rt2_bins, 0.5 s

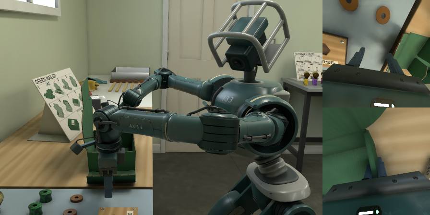R 528 -172 23, 46 0 -89, 1 -100 1, 9. L 508 238 43, 1 -16 -99, 1 -99 16, 64. Base. Camera 463 1113 481, -11 -97 -23, -99 11 2

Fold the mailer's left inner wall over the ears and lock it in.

0 128 128 128 128 128 128 255 129 84 163 107 128 128 100 128 128 128
